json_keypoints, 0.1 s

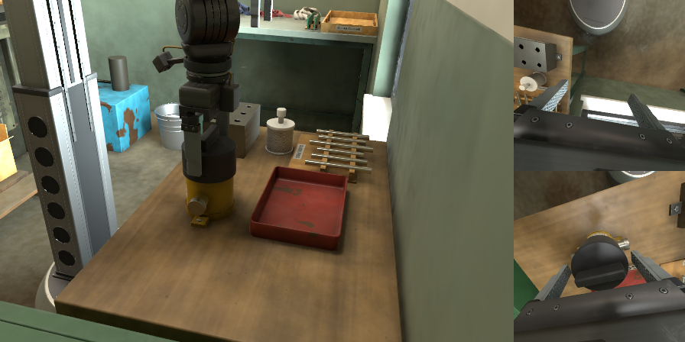R 503 -404 108, 0 0 -100, 0 100 0, 110. L 442 118 242, 0 0 -100, 0 100 0, 110. Camera 738 -982 403, -23 85 -47, 96 27 4
{"right": {"points": [503.8, -403.6, 228.1, 503.5, -468.7, 108.1, 503.5, -338.7, 108.0]}, "left": {"points": [442.2, 118.0, 361.8, 442.1, 183.1, 241.9, 442.2, 53.1, 241.8]}}

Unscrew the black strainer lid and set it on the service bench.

{"right": {"points": [503.5, -403.9, 227.7, 503.5, -449.9, 107.7, 503.4, -357.9, 107.8]}, "left": {"points": [441.9, 118.2, 362.0, 441.9, 183.3, 242.0, 441.9, 53.3, 242.0]}}
